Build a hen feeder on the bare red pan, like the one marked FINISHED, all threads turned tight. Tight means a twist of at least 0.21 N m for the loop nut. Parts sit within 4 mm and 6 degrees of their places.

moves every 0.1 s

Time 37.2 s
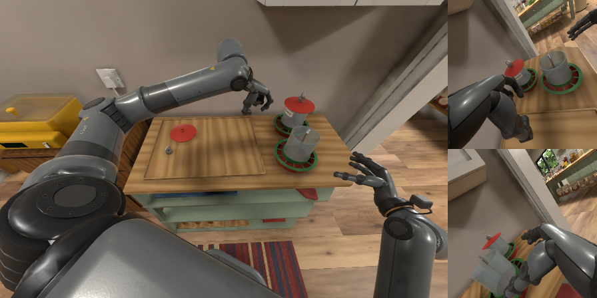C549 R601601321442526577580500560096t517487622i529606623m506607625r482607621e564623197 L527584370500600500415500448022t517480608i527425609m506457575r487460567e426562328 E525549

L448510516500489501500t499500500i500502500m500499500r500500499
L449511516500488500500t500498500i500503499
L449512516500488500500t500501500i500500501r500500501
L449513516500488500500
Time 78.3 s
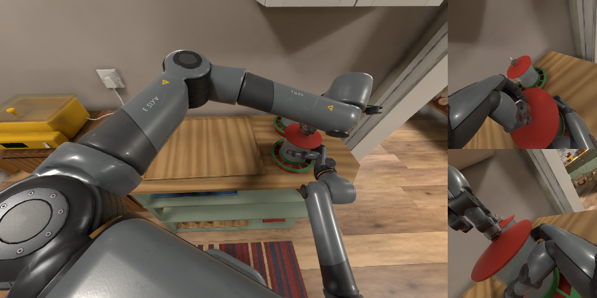C549 R576613354442525578580500560096t517486621i529607623m506602625r483600622e568623216 L576591353500600500480500402021t517471623i525434624m506433624r487460561e479537331 E525549

Ri500481505m501494500 L499501500499554499500t501483495i499507498m500508497r500500497
Ri500481505m501494500 L499501500499553499500t501485496m500507498
Ri500481505m501494500 L500501500500552499500t500487497i500506499m500506498r500499498
Ri500481505 L500501500500551499500t500489497i500505499e483500502
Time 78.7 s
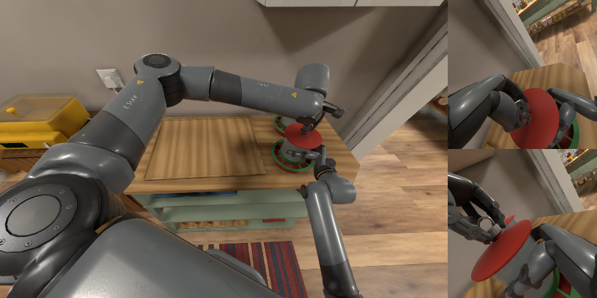C549 R576613354442525578580500560096t517486621i529607623m506601625r483600622e568623216 L576591353499600500423499436022t517471623i525433624m506432624r487459558e464540334 E525549

Ri500481505m501494501 L500501500500548499500t500489497r500499499
Ri500481505m501494501 L500501501500544499500t500490497i500504499m500506498r500499499
Ri500481505m501494501 L500501501500544499500t500491497r500499499
Ri500481505m501494500 L500500500500546499500t500490497r500499499
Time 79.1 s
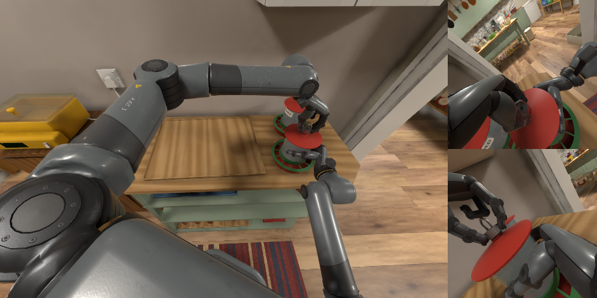C549 R577613354442525578580500560096t517486621i529607623m506601625r483600622e568623216 L576591353500600501400500508023t517472623i525433624m506432624r487458557e465544335 E525549

Ri500481505m501494500 L500500500500543499500t500495499i500502499m500503499
Ri500481505m501494500 L501500500500538500500t500499500i500500501m500501500r500501501
Ri500481504m501494500 L501500499500527500500t500501500i500499500m500499500r500501501
Ri500481505m501494501 L500501499500513500500t500501500i500498500m500498500
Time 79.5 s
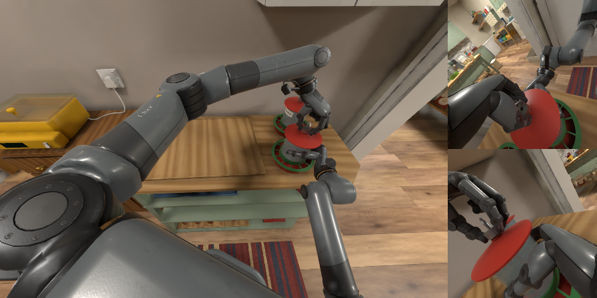C549 R576613354442525578580500560096t517486621i529608623m506601625r483600622e568623216 L576591353501600500419501558025t517474624i525433625m506432624r487458557e478549332 E525549

Ri500481505m501494501 Lt500501500i500497500m500497500
Ri500481505m501494500 Lt500501500i500497500m500496500
Ri500481505m501494500 Lt499502500i500498500m500498500
Ri500480505m501494500
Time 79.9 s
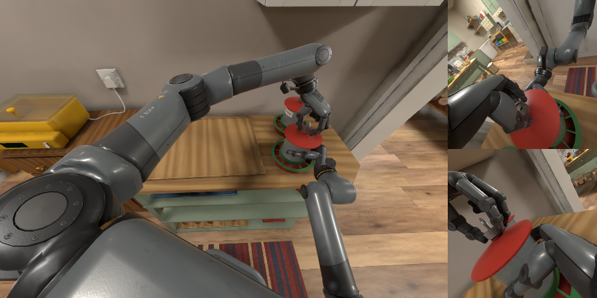C549 R577613354442525578580500560096t517486621i529608623m506601625r483600622e568623216 L575591353501600500421500561030t517476624i526430625m506429624r487458557e479549331 E525549

Ri500480505m501494500 L500501501500493501500t500502500i500499500r500500501
Ri500480505m501494500 L501501501500480501500r500501505
Ri500480505m501494500 L500502501500468500500i500499500r500502506
Ri500480505m501494501 L499502500500459500500t500501500r500501506
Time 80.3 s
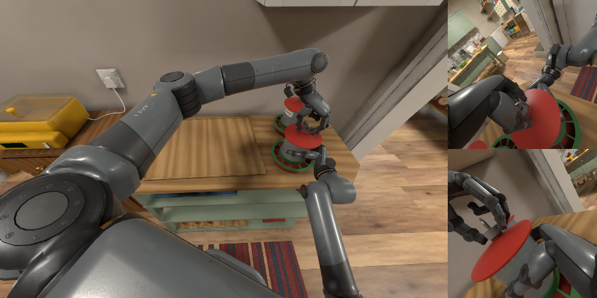C549 R576613354442525578580500560096t517486621i529608623m506601624r483600622e568623216 L576591353500600500407499537033t517478624i526428625m506428624r487460562e471548333 E525549

Ri500480505m501494501 L500501500500455500500r500500504
Ri500480505m501494500 L501501499500455500500r500500503
Ri500480505m501494500 L501502499499456500500e490492501
Ri500480505m501494500 L501502499499454500500
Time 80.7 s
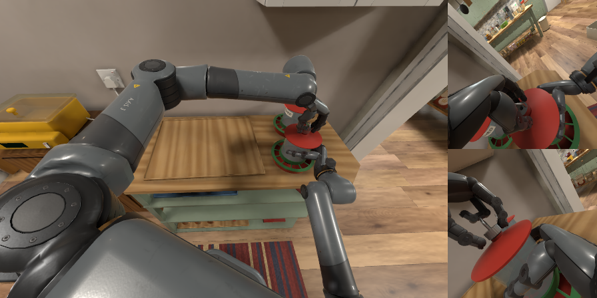C549 R576613354442525578580500560096t517486621i529608623m506601625r483600622e568623216 L576591353499600501402499481033t517478624i526428625m506428624r487460566e462543335 E525549

Ri500480505m501494500 L501502500500451500500
Ri500480505m501494500 L502501501501450500500
Ri500480505m501494500 L502501501500448501500
Ri500480505m501494501 L501501502500447501500
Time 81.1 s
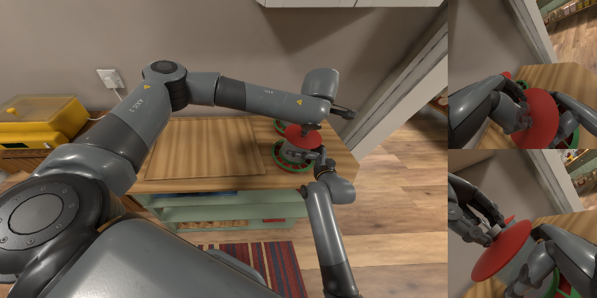C549 R577613354442525578580500560096t517486621i529608623m506601624r483600622e568623216 L576591353500600500447500415033t517478624i526428625m506428624r487460566e470543334 E525549

Ri500480505m501494501 L501501502500447501500t500498500i500502500m500501500e545495486
Ri500480505m501494501 L501501501500447501500t500495500i500505500m500505500
Ri500480505m501494500 L500501501500447501500
Ri500480505m501494500 L500501500500454502500t500496500i500504500m500505500
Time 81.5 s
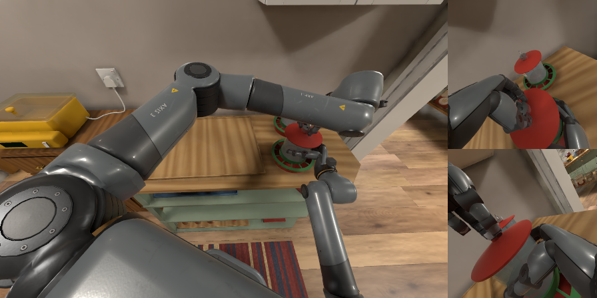C549 R576612354442525578580500560096t517486621i529608623m506601625r483600622e568623216 L576590354501600500522500402026t517475624i525432625m506432624r487460566e489542327 E525549

Ri500479505m501494500 L500502500500465502500t500494499i500503499m500502499e537492477
Ri500479505m501494500 L500501500500488501500t501485496i499507498m500506498r500500498
Ri500479505m501494500 L500500500500514500500t503478493i499510497m500508496r500500497
Ri500480505m501494500 L499501500500535500500t503485496i499508498m500506498r500500497e467490519
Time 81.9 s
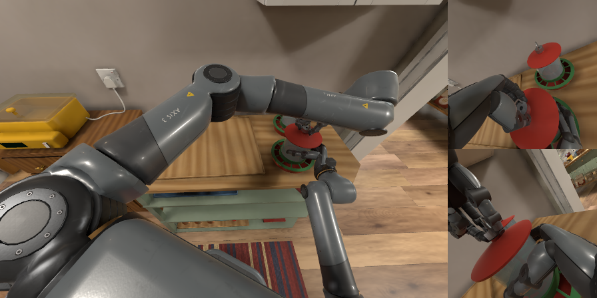C549 R576612354442525578580500560096t517486621i529608623m506601624r483600622e567623216 L576590354500600500540500408022t516472623i525433624m506434624r487460564e494541323 E525549

Ri500480505m501494500 L499501500500547500500t502489497i499507498m500504498r500500497
Rt498513502i500479505m501494500 L499501500499551499500t502488496r500500497
Ri500479505m501494501 L500501500499552499500t501486496i499508498m500505498r500500497
Ri500479505m501494501 L500500500500553499500r500500497
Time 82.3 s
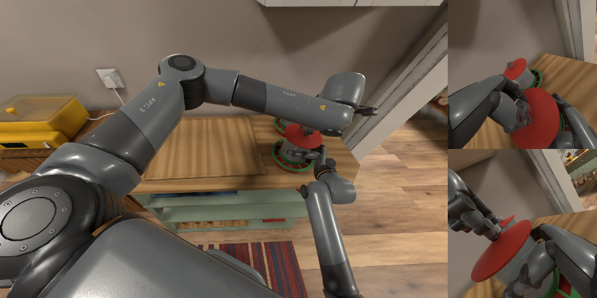C549 R577613354442525578580500560096t517485621i529608623m506601624r483600622e568623216 L576591353500600500470500405022t517472623i525433624m506434624r487460561e476540332 E525549

Ri500480505m501494500 L500500499500553499500t501484496i499510498m500507498
Ri500480505m501495500 L499500499500552499500r500499498
Ri500480505m501495500 L500500500499551499500
Ri500480505m501495500 L500500500499549499500t502486496i499510497m500506498r500499499
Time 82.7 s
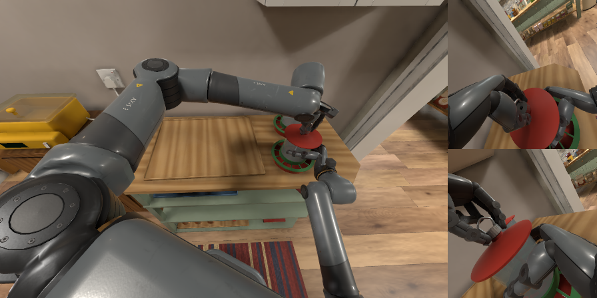C549 R577613354442525578580500560096t517485621i529608623m506601625r483600622e568623216 L576591353499600500412499453022t517472623i525433625m506434624r487459558e463542335 E525549

Ri500480505m501495500 L500500500500547499500t501488497i499509498r500499499
Rt497514502i500480505m501495500 L500500500500545499500t501489497i499508498m500505499r500499499
Ri500480505m501495500 L500500500500545499500i499507498m500504499r500499499
Ri500479505m501495500 L500500500500545499500t501493498i500505499m500503499
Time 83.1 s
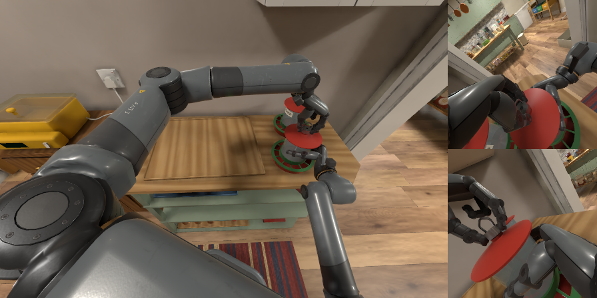C549 R577613354442525578580500560096t517485621i529608623m506601624r483600622e568623216 L576591353500600500402500518022t517473623i525433625m506434624r487458557e467547334 E525549

Ri500479505m501495501 L500500500500540500500t500498500i500501500m500501500e535503492
Ri500479505m501495501 L500500499500529500500t500501500i500499500m500499500r500501501
Ri500480505m501495500 L500500499501504500500i500499500m500498500
Ri500480505m501495500 L500501500501479500500t500501500i500498500m500498500
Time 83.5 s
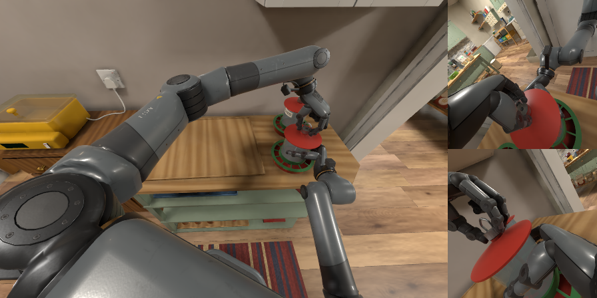C549 R576613354442525578580500560096t517485621i529607623m506601625r483600622e567623216 L575591353500600500415500553027t517476624i525432625m506433625r487458557e475549332 E525549

Ri500480505m501495500 L499501501500464501500t500501500i500497500m500497500e467487507
Ri500480505m501495500e500501501 L500502500499457501500t500502500i500496500m500497500
Ri500480505m501495500 L501502499500455500500e475480503
Ri500480505m501495500 L501501499500456500500t500502500m500498500r500501504e483490501
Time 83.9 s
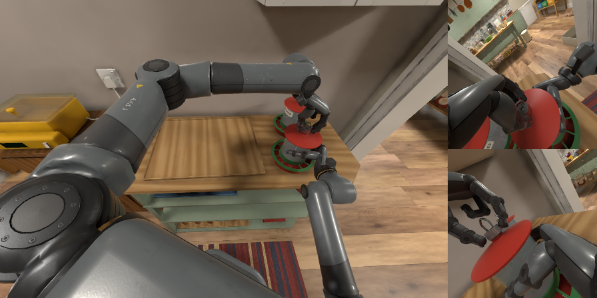C549 R576613354442525578580500560096t517485621i529607623m506601625r483600622e567623216 L576591353499600500400499496032t517477624i526428625m506429625r487459558e464542335 E525549

Ri500480505m501495500 L500503499500456500500r500501505e496502501
Ri500479505m501495500e500499500 L501502501500453500500r500501506
Ri500479505m501495500 L501502501500450500500r500500505
Ri500479505m501495500 L501503500500449501500r500500504
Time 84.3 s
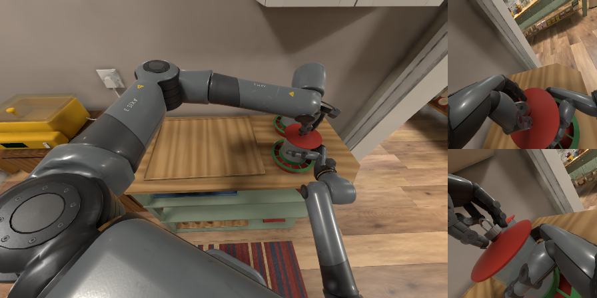C549 R577613354442525578580500560096t517485621i529607623m506601624r483600622e568623216 L576591353500600500425500434034t517478624i526428625m506428625r487460564e465543335 E525549

Ri500479505m501495501 L502501501500448501500e536493492
Ri500479505m501495501 L501502501500447501500
Ri500479505m501495500 L501501501501447501500t500495500i499505500m500504500
Ri500479505m501495500 L500502501500447501500i499506500m500505500e549499480
